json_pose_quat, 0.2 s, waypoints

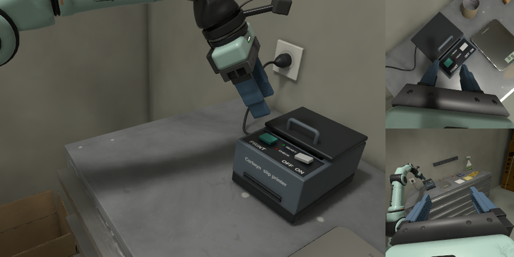R 251 -95 1199, 37 92 -7, 92 -38 -5, 94. L 164 764 1067, 32 42 -85, 65 -75 -13, 52. Camera 537 355 1325, -70 50 -51, 56 83 5
{"right": {"position": [0.251, -0.095, 1.199], "rotation": [0.395, -0.616, -0.394, -0.556], "gripper": 0.094}, "left": {"position": [0.164, 0.764, 1.067], "rotation": [0.152, -0.907, -0.319, -0.231], "gripper": 0.052}}

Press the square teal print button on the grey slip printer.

{"left": {"position": [0.172, 0.785, 1.040], "rotation": [0.175, -0.918, -0.319, -0.160]}}
